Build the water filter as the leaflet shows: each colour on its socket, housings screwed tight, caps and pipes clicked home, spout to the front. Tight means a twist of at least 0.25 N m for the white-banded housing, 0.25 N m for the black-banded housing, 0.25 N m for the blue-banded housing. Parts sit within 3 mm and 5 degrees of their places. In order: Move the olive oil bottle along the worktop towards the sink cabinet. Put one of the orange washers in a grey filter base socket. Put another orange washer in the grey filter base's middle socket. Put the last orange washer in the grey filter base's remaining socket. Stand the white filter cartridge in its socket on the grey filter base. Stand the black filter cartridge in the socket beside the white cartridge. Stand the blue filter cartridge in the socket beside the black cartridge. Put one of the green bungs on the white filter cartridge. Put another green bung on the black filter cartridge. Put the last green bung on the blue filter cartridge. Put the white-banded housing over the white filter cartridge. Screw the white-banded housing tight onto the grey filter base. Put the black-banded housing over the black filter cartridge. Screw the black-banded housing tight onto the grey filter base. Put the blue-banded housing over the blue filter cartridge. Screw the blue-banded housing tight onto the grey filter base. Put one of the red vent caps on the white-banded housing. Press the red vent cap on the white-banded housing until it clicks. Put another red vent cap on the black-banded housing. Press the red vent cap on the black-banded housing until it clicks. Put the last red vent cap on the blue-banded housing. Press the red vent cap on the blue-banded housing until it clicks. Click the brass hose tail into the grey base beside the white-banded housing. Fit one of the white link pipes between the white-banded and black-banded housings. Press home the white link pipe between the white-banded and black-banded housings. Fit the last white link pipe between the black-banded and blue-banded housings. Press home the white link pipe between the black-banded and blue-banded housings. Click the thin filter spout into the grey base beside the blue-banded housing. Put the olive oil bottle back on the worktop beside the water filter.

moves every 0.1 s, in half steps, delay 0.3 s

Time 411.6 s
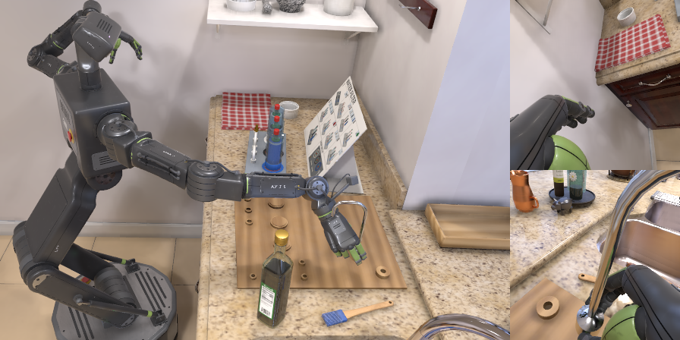C534 R585726495547587514527501404027t515525624i524568625m506567625r490543556l478541551e476679509 L386686718501600499413500451096t515512623i521394624m504394625r487393622l472396602e305687710

B486520494
B494508498
R510508496
hold
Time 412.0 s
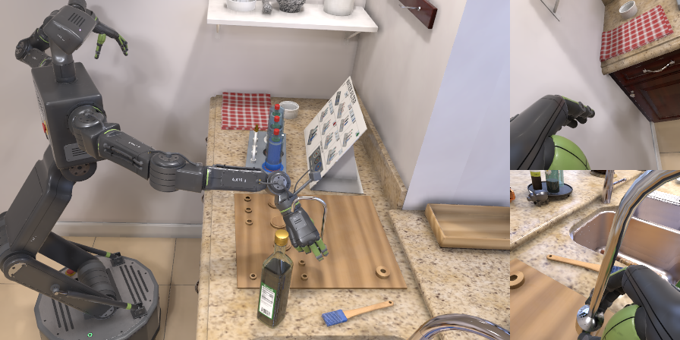C534 R563725497548587513523501403027t515525624i524568625m506567625r490543556l478541551e458680513 L372686726501600499411501454096t515512623i521394624m504394625r487393622l472396602e293687720

hold
hold
hold
hold
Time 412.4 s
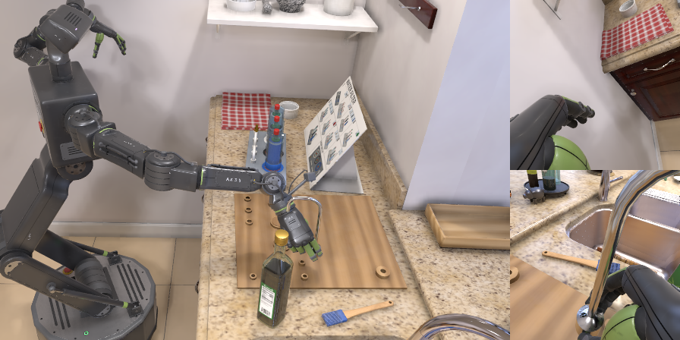C534 R564727496548587513523501403027t515525624i524568625m506567625r490543556l478541551e458680514 L373686726500600500411500454096t515512623i521394624m504394625r487393622l472396602e293687721

hold
hold
hold
R496490516
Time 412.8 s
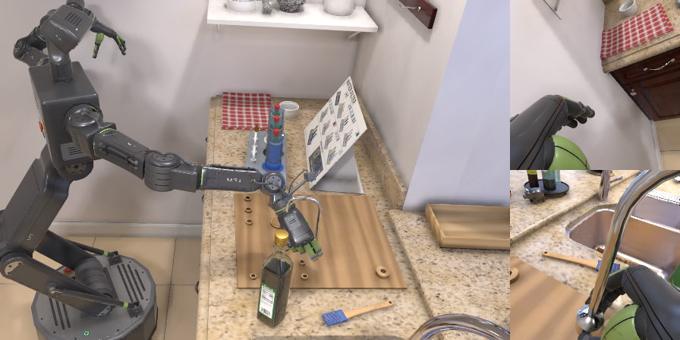C534 R563726496548587513523501403027t515525624i524568625m506567625r490543556l478541551e458679514 L372686726501600499411500454096t515512623i521394624m504394625r487393622l472396602e293687720

R489484538
R483482564
R479484584500500502500
R474488600
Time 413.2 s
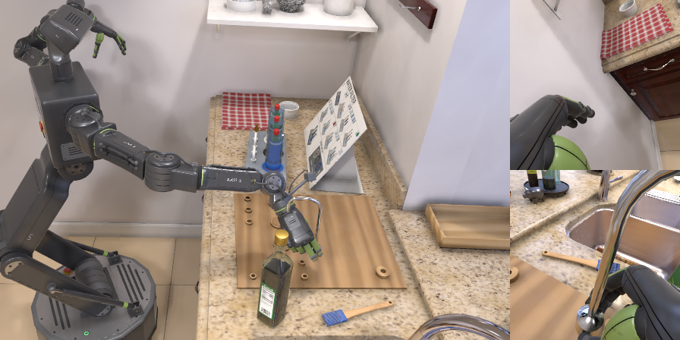C534 R563726499548587513523501403027t515525624i524568625m506567625r490543556l478541551e457679513 L373686726501600499411500454096t515512623i521394624m504394625r487393622l472396602e293687720

R474492610
R474494614e514488518
R472496612500500502500
R472494614
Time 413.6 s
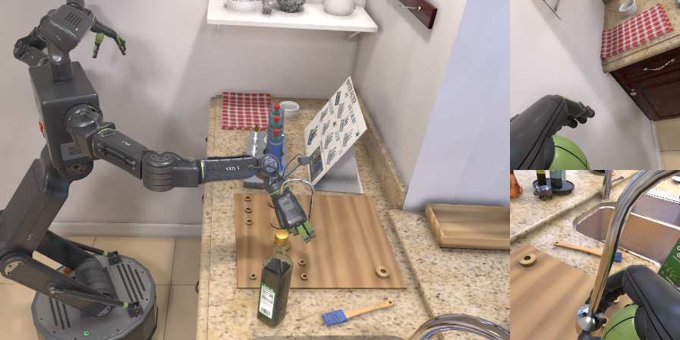C534 R558723518547587512523501403027t515525624i524568625m506567625r490543556l478541551e457678513 L373686726501600499411500454096t515512623i521394624m504394625r487393622l472396602e293687720

R472498614502500502500
R472498612502502502500
R472500612e531492553
R474502610500500504500e529488557
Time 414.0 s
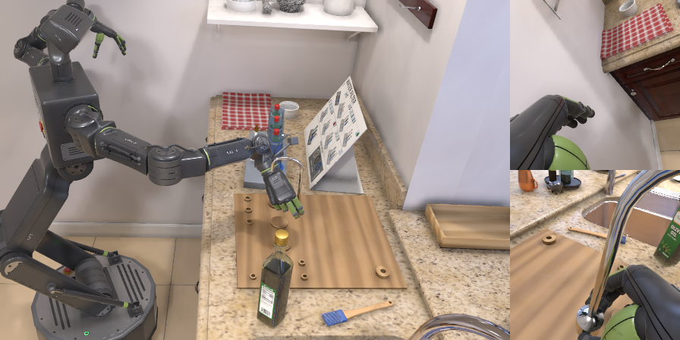C534 R552722542546588512523501403027t515525624i524568625m506567625r490543556l478541551e462676519 L373686726501600499411500454096t515512623i521394624m504394625r487393622l472396602e293687721

R474502612e531490567
R472504612e529496571
R472506608e525500570
R474510600502500502500e521506568
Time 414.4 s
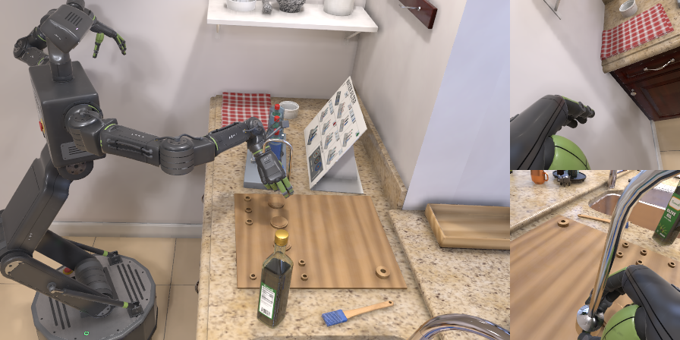C534 R547723567545589512522502402027t515525624i524568625m506567625r490543556l478541551e468675532 L373686726501600499411500454096t515512623i521394624m504394625r487393622l472396602e293687720

R478512588e517506566
R483514560500500502500e511508550
R487512538e505504532
R494506516
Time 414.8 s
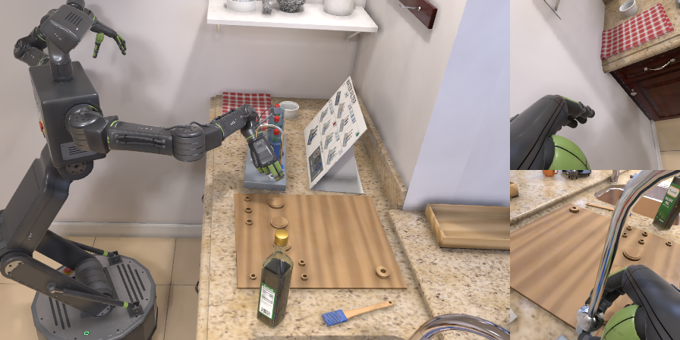C534 R541725590544589512522503402027t515525624i524568625m506567625r490543556l478541551e473675548 L373686727501600499411500454096t515512623i521394624m504394625r487393622l472396602e293687720

R498502502
Rt500518495i499490497
hold
hold
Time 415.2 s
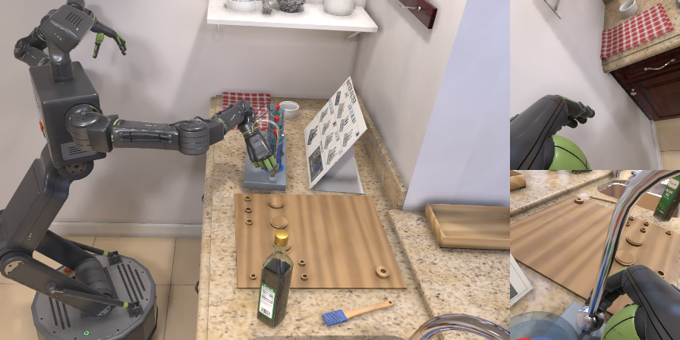C534 R539728598543589512522502402027t515525624i524568625m506567625r490543556l478541551e474676552 L373686727501600499411500454096t515512623i521394624m504394625r487393622l472396602e293687720

hold
hold
hold
R500498496t503518496
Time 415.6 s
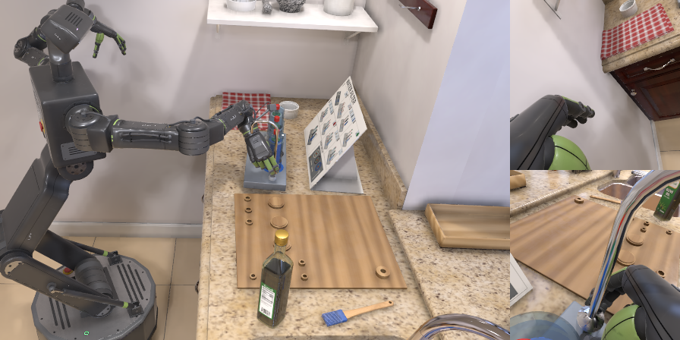C534 R539728598543589512522502402027t514525624i524567625m506567625r490543556l478541551e474676552 L373686727501600499411500454096t515512623i521394624m504394625r487393622l472396602e293687720

hold
hold
hold
R498500498500500502500
R498502498500500508500
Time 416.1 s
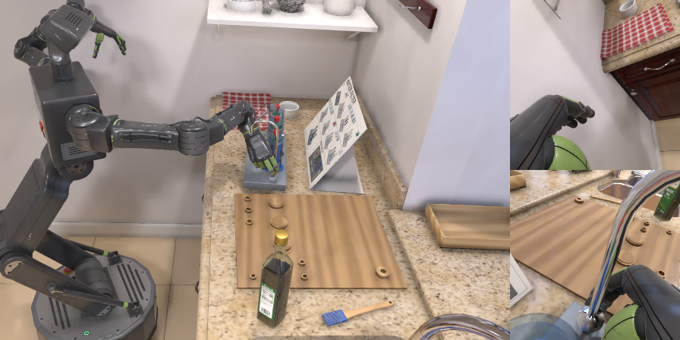C534 R539728597543589512522502402027t514524624i524567625m506566625r490543556l478541551e474676552 L373686727501600499411500454096t515512623i521394624m504394625r487393622l472396602e293687720

R498506498502502508500
R498508496502502504500
R498508496
R498506498
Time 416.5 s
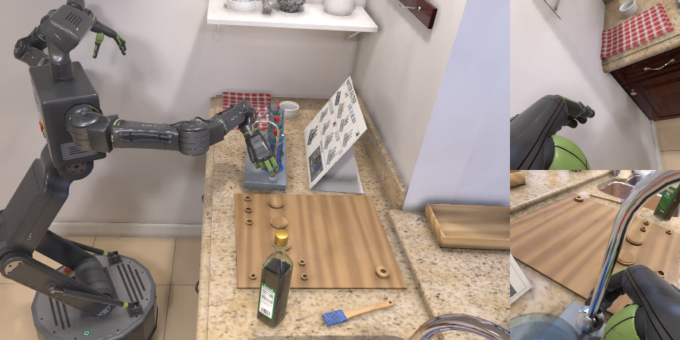C534 R539729597540591512522503402027t514524624i524567625m506566625r490543556l478541551e474677553 L373686727501600499411500454096t515512623i521394624m504394625r487393622l472396602e293687720

R498508498
R498508498
R500508498
R500508498
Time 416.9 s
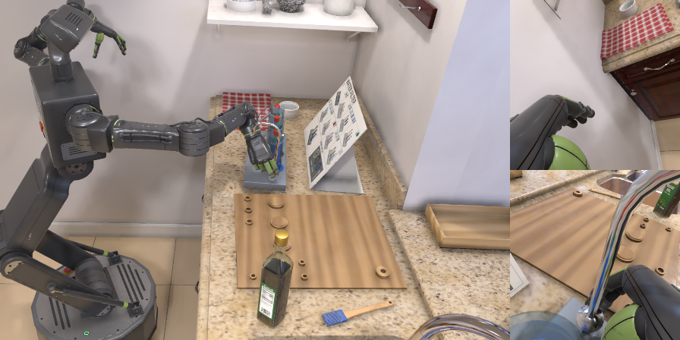C534 R539731597539591512521504402027t515524624i524567625m506566625r490543556l478541551e474678553 L373686726501600499411500454096t515512623i521394624m504394625r487393622l472396602e293687720

R498498498
hold
hold
hold
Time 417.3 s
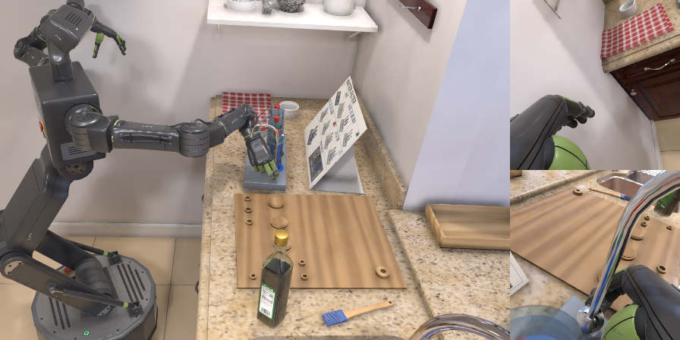C534 R539732597540591512521504402027t515524625i524567625m506566625r490543556l478541551e474678553 L372686727501600499411500454096t515512623i521394624m504394625r487393622l472396602e293687720

hold
hold
Rt502520495i498491498
Rt503533488i498485496m500485494r500500501
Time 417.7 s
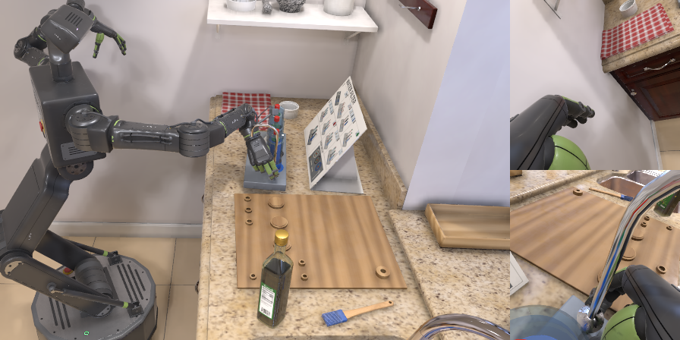C534 R539732597539591512521504402027t515524625i524567625m506566625r490543556l478541551e474678553 L373686727501600499411500454096t515512623i521394624m504394625r487393622l472396602e293687720

Rt505543480i497479492m499480490
hold
Rt505543480i497477492m499478490
R498504498i498476491r500500499
R498508498m500478489
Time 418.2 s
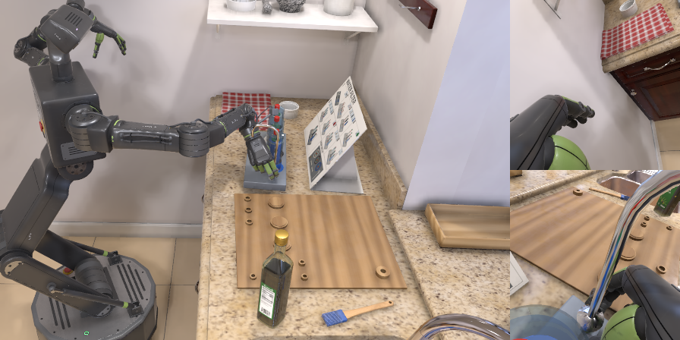C534 R539732597539591512521504402026t515526624i523567625m505566625r490543556l478541551e474678553 L373686727501600499411500454096t515512623i521394624m504394625r487393622l472396602e293687720

R500512498
R500514496
R500518496
R500522496
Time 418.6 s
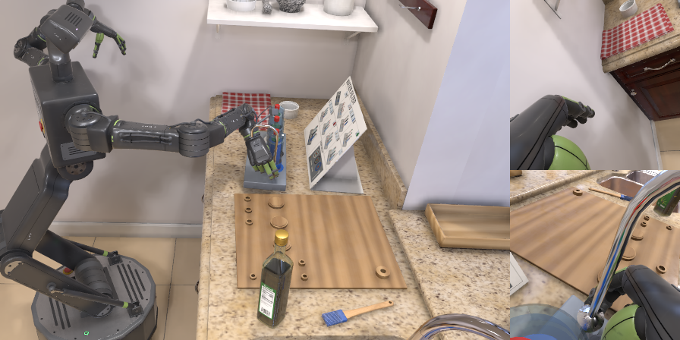C534 R539732597540591512521504402025t515526624i525566625m505566625r490543556l478541551e474678553 L372686727501600499411500454096t515512623i521394624m504394625r487393622l472396602e293687720

R500526496
R500530498
R500534498t505543479i495479492m501478490
R504502498500500500500
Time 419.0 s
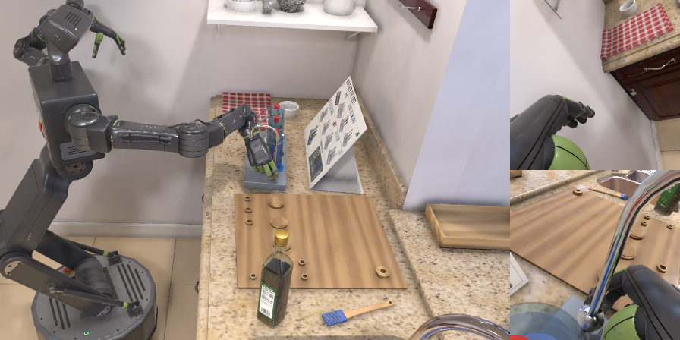C534 R539733597541590513521504402025t515526624i525566625m504566625r490543556l478541551e474679553 L372686727501600499411500454096t515512623i521394624m504394625r487393622l472396602e293687720

R504502498500500504500
hold
hold
hold
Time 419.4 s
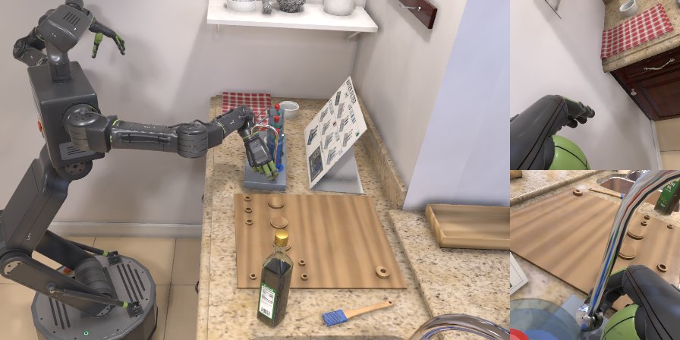C534 R538733597541590512521504402026t516526624i524567625m505566625r490543556l478541551e474679553 L372686726501600499411500454096t515512623i521394624m504394625r487393622l472396602e293687721

hold
R502500498500500500500
hold
hold
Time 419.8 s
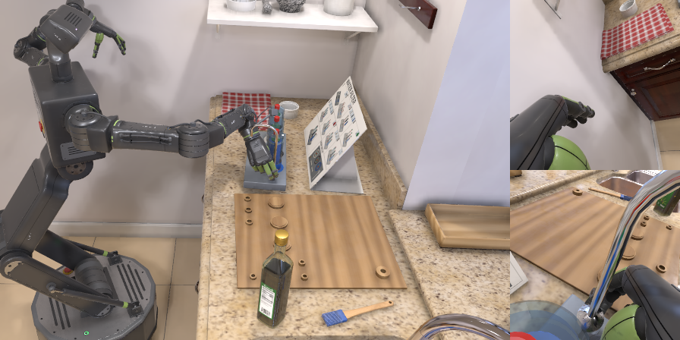C534 R538733597540591512521504402026t516526624i524567625m505566625r490543556l478541551e474679553 L372686727501600499411500454096t515512623i521394624m504394625r487393622l472396602e293687721

hold
hold
R500498498500500500500
hold
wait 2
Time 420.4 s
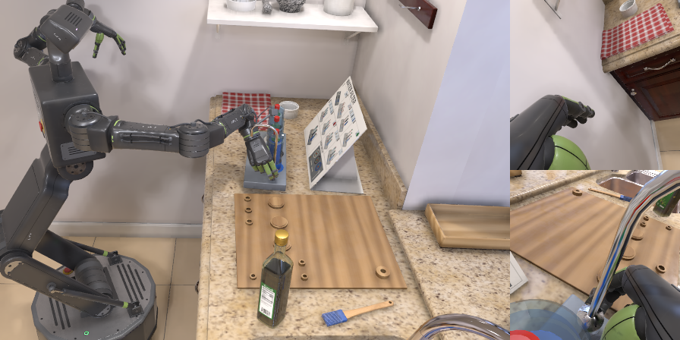C534 R538733597540591511521503402026t516526624i524567625m505566625r490543556l478541551e474679553 L372686727501600499411500454096t515512623i521394624m504394625r487393622l472396602e293687720

R498498498500500500500
hold
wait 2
Rt504533487i498483495m500482492
R500502496502500500500t501512497i499494499m500494498
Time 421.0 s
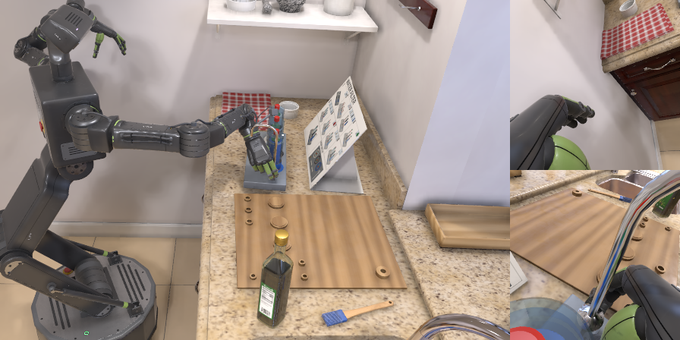C534 R538733598539591511521502402026t516526624i524567625m505566625r490543556l478541551e474679554 L373686727501600499411500454096t515512623i521394624m504394625r487393622l472396602e293687720

R502504496t500499500i500501500m500501500
R502504496502498500500t500497500i499503500m500503500
Rt500496500i499505500m500506500
Rt500486500i499515500m500515500r500498504l500500503
Ri500511500m501512500r500499503l500499503
Rt499493500i500506500m501507500r500498507l501498506
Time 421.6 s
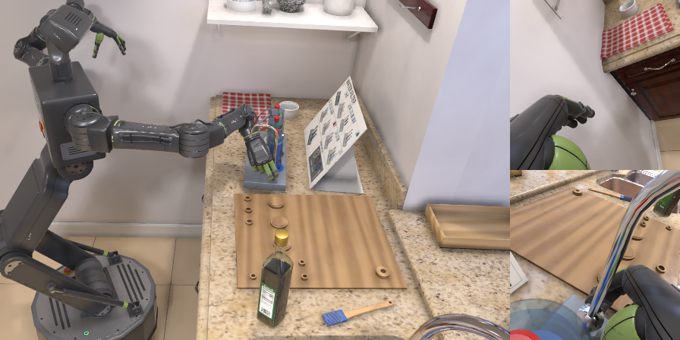C534 R539733597539591512522503402031t516523624i524570625m505568625r490543556l478541551e474679553 L372686727501600499411500454096t515512623i521394624m504394625r487393622l472396602e293687720

Rt499500500r500500504l501499504
Ri500499500r500500504l500500503
Rr500500502l500500502
Rr500500502
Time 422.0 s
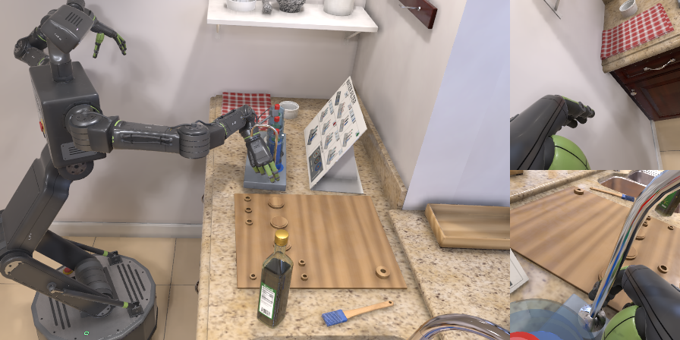C534 R539733597539591512522504402055t515511624i523581625m506581626r490541561l478540556e474679553 L373686727501600499411500454096t515512623i521394624m504394625r487393622l472396602e293687720

R494498498
R476496502r500499501l501500501
R452496507r500499501
R428498511
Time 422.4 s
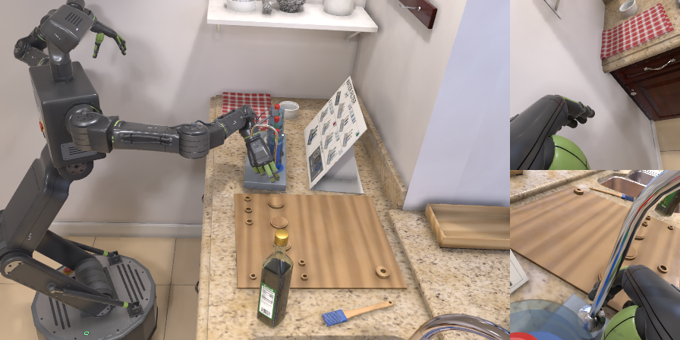C534 R538733597539591512522504402053t515513625i523581625m506581626r490541565l478540558e474679553 L373686727501600499411500454096t515512623i521394624m504394625r487393622l472396602e293687720

R412498514r500500501
R418492513e498492492
R436484509
R460474503
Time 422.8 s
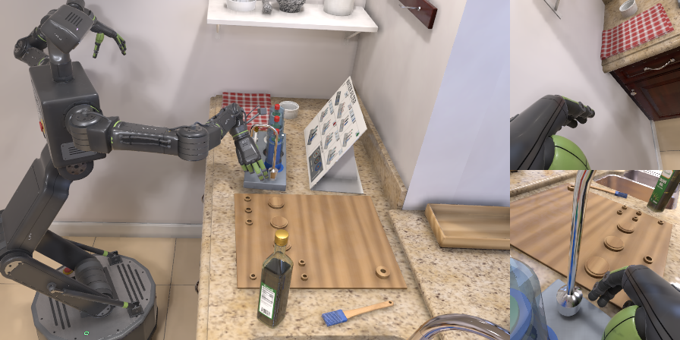C534 R524733600540591512522503402053t515513625i523581625m506581626r490540566l479540559e474680549 L373686726501600499411500454096t515512623i521394624m504394625r487393622l472396602e293687720

R482466496
R496458488
R500456484
R490466486
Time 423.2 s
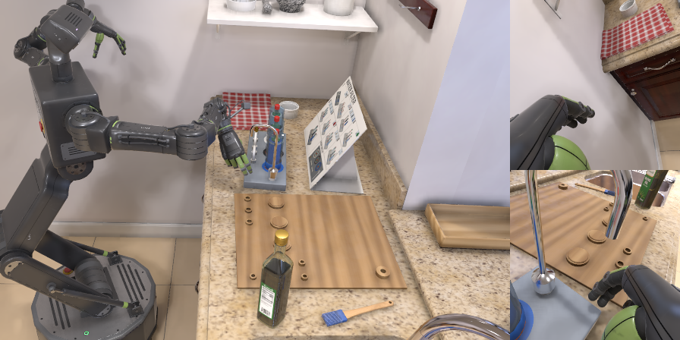C534 R515728601540591512522503402053t515513625i523581625m506581626r490540566l479540559e473677548 L373686727501600499411500454096t515512623i521394624m504394625r487393622l472396602e293687721

R480478488e496482490
R482490492e496484490
Re498492496
hold
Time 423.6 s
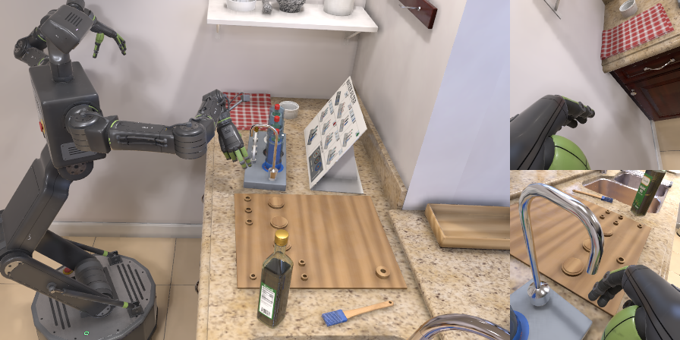C534 R513721598539591512522503402053t515513625i523581625m506581626r490540566l479540559e472673545 L373686726501600499411500454096t515512623i521394624m504394625r487393622l472396602e293687720

hold
B500499500
B500491497
R500498496 B500477491
B501463486
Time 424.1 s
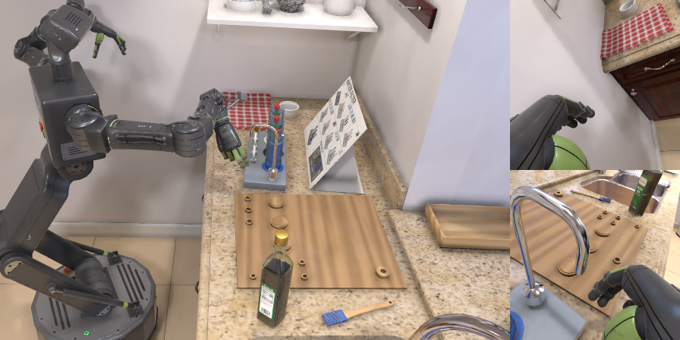C534 R512721598539591512522503402053t515513625i523581625m506581626r490540566l479540559e472672544 L373686727501600499411500454096t515512623i521394624m504394625r487393622l472396602e293687720

B501452483
B501448481
B500451482
B500461486
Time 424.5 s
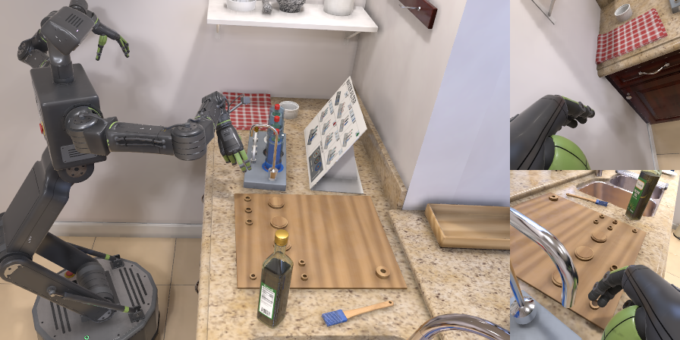C534 R516720584540591510519503402053t515513625i523581625m506581626r490540566l479540559e476672527 L381687717501600499410500456096t515512623i521394624m504394625r487393622l472396602e305687711

B500475491
hold
hold
hold
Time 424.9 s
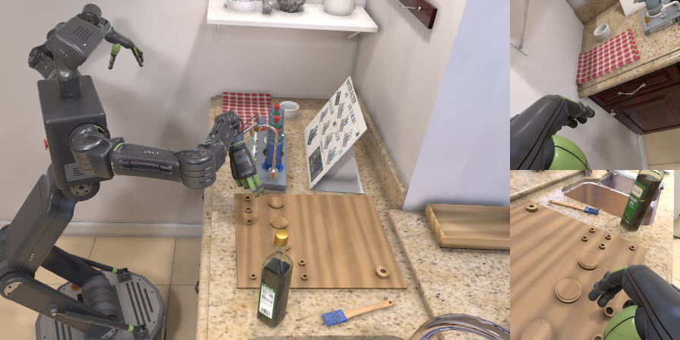C534 R526721557540591509514504401053t515513625i523581625m506581626r490540566l479540559e481672507 L397685695500600500408500461096t515512623i521394624m504394625r487393622l472396602e317687697

hold
hold
hold
hold
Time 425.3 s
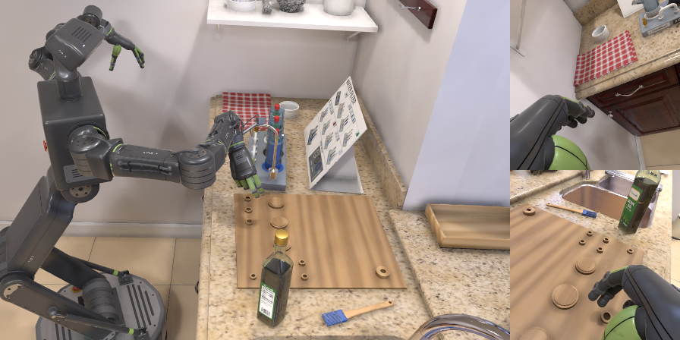C534 R524720559540591508514503401053t515513625i523581625m506581626r490540566l479540559e481672507 L396687698501600499408500461096t515512623i521394624m504394625r487393622l472396602e317687697

hold
hold
hold
R499478486500500502500t500501500i500499500m500499500e493480488
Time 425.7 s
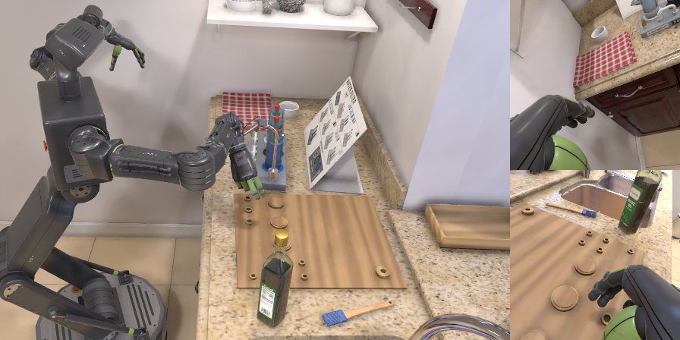C534 R525721557540591509514504401053t515513625i523581625m506581626r490540566l479540559e481672507 L397686696500600499408500461096t515512623i521394624m504394625r487393622l472396602e317687697

R502458468500500504500e484460475
R504442444499500508500e473442462
R505432422497500510500e463436450
R506426409499500510500e454440443
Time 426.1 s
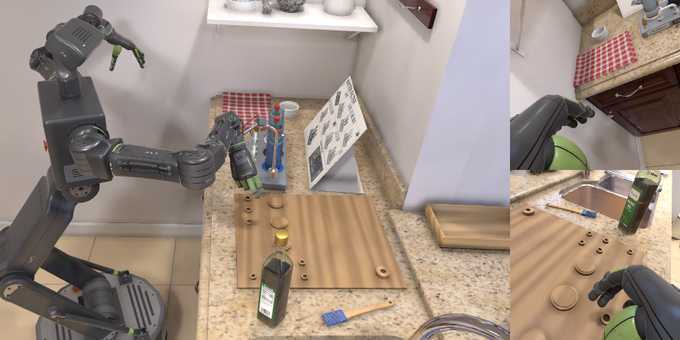C534 R525719557540591509514503401053t515513625i523580625m506581626r490540566l479540559e480671506 L397686697501600499408500461096t515512623i521394624m504394625r487393622l472396602e317687697

R506428403499498512500e454464439
R506428399497498512500e454478441
R507430397497500510500e457480451
R507432397497500510500e459486457
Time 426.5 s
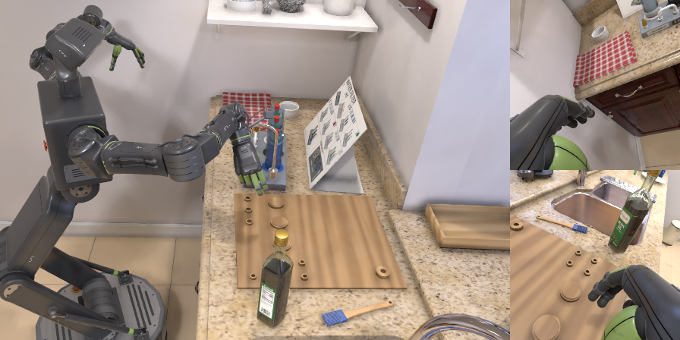C534 R526703539532594508514503401051t515514625i523580625m506580626r490540566l479540559e470656492 L396686697501600499408500461096t515512623i521394624m504394625r487393622l472396602e317687697

R507434397497500512500
R507436395497500512500
R507438395497500510500
R509440393495500510500e477488483
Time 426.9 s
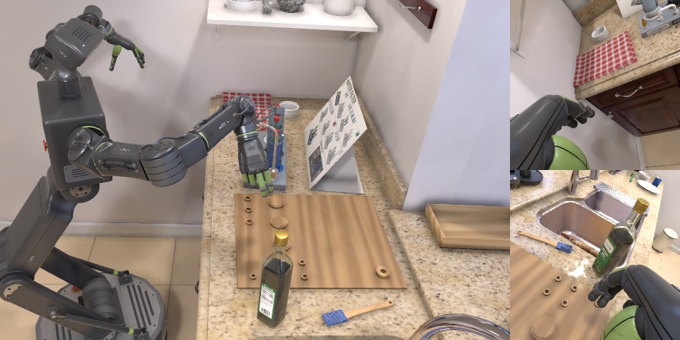C534 R527690519525597507515503401051t515514625i523580625m506580626r490540566l479540559e463654484 L396686697501600499408500461096t515512623i521394624m504394625r487393622l472396602e317687697

R509442393495500510500e479482489
R507446393497498510500
R507450391497498510500
R509458389495500510500
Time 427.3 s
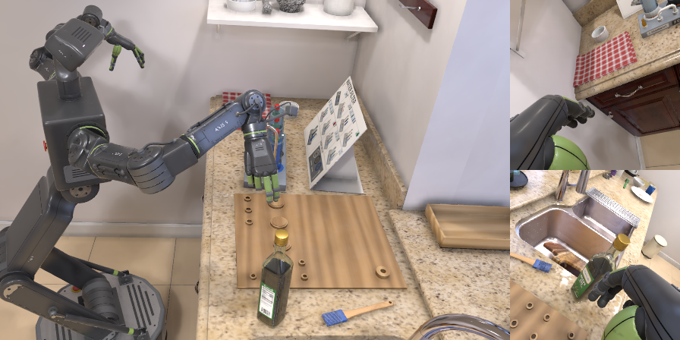C534 R529675493515599505515502401051t515514625i523580625m506580626r490540566l479540559e456652478 L397686696501600499408500461096t515512623i521394624m504394625r487393622l472396602e317687697

R509466393495500510500
R508484407497500508500
R505500430496498506500
R505516454496498504500
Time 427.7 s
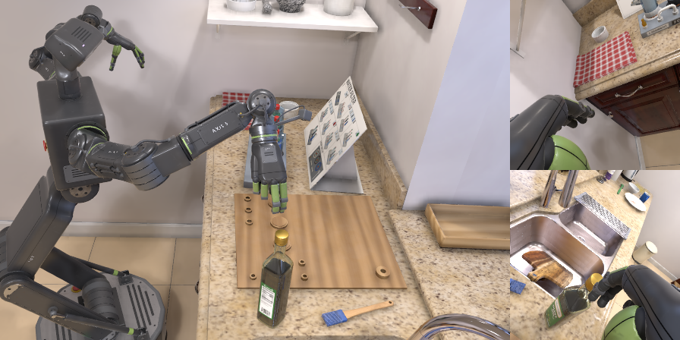C534 R530665468507600503515502401051t515514625i523580625m506580626r490540566l479540559e456650479 L396686696501600499408500461096t515512623i521394624m504394625r487393622l472396602e317687697

R504524476496500504500
R501518490
hold
hold
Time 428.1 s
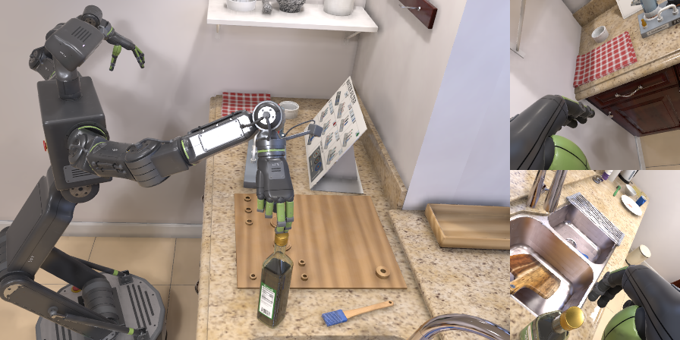C534 R531667454502600502516502401051t515514625i523580625m506580626r490540566l479540559e457651479 L396686696501600499408500461096t515512623i521394624m504394625r487393622l472396602e317687697

hold
hold
hold
R500498504
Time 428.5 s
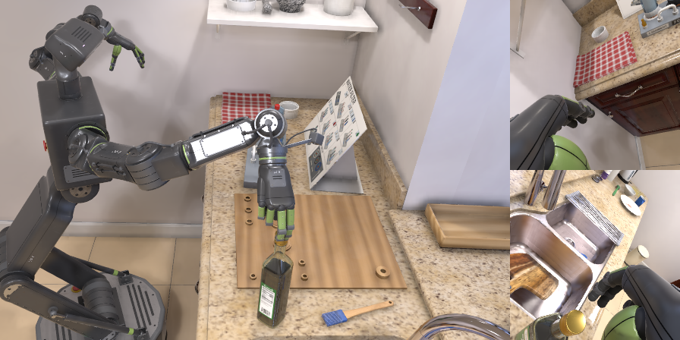C534 R531668453501600501516501401051t515514625i523580625m506580626r490540566l479540559e457652479 L397686696501600499408500461096t515512623i521394624m504394625r487393622l472396602e317687697

hold
hold
hold
R508498503
R516498505
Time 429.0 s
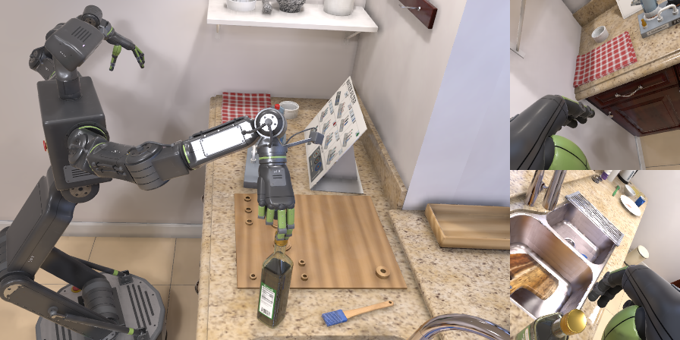C534 R531668454501600501516501401051t515514625i523580625m506580626r490540566l479540559e457652479 L397686696501600499408500461096t515512623i521394624m504394625r487393622l472396602e317687697

hold
R504498502
R500498500500500498500
hold
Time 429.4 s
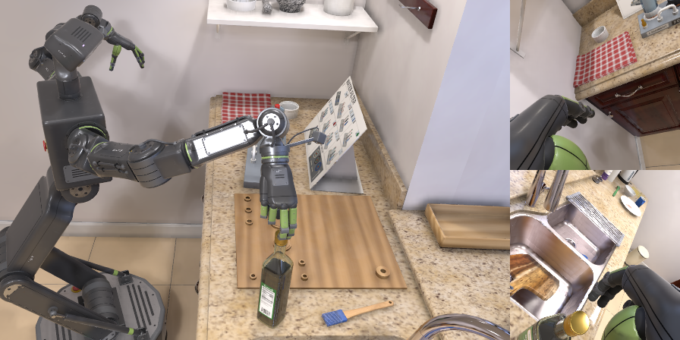C534 R533668454501600501516501401051t515514625i523580625m506580626r490540566l479540559e459651481 L396686696501600499408500461096t515512623i521394624m504394625r487393622l472396602e317687697

hold
hold
hold
R498516500t500505500i500495500m500495500
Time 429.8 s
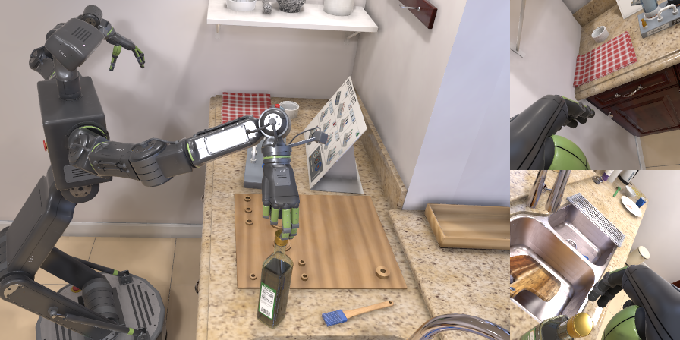C534 R534668454502600501516501401051t515514625i523580625m506580626r490540566l479540559e459651481 L396686696501600499408500461096t515512623i521394624m504394625r487393622l472396602e317687697

R498536500
R498548498500500502500t500505500i500495500m500495500
R498548498t500504500i500495500m500495500e489520481
R498542500t500504500i500495500m500495500
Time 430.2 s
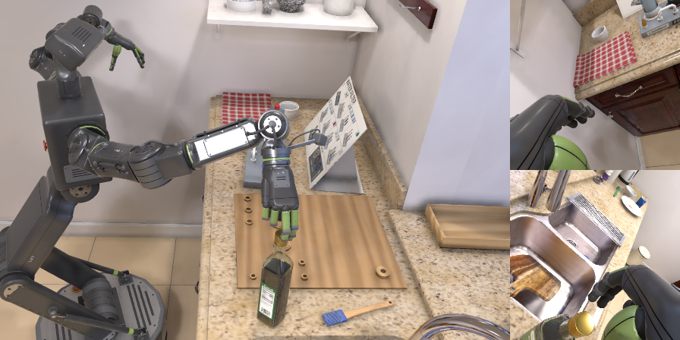C534 R533672454502600501516501401044t515517625i523576626m506576626r490540566l479540559e458653479 L396686696501600499408500461096t515512623i521394624m504394625r487393622l472396602e317687697

R498532500t500504500i500495500m500495500
R498518500t500505500i500495500m500495500
Rt500505500i500495500m500495500
R500498502t500505500i500494500m500494500
